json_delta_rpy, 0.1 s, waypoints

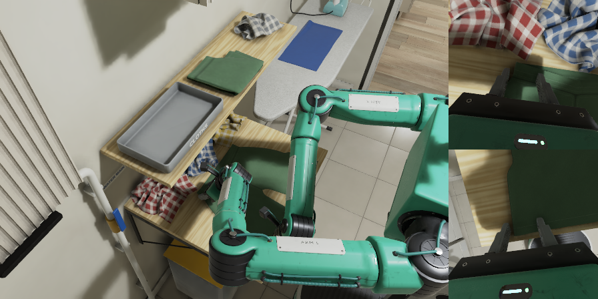R 417 219 24, 34 -1 -94, -2 -100 0, 50. L 698 135 28, 58 -1 -81, -2 -100 0, 50. Base. Camera 285 716 1110, 32 -55 -77, -87 -50 -1

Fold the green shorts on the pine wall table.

{"right": {"position": {"x": 1.6, "y": 0.0, "z": -3.5}, "rotation": {"roll": 0.3, "pitch": -0.5, "yaw": 0.0}}, "left": {"position": {"x": 2.1, "y": 0.4, "z": -3.4}, "rotation": {"roll": 0.5, "pitch": 0.2, "yaw": 0.0}}, "base": {"forward": 0.3, "left": -0.1, "turn_left": 0.1}}
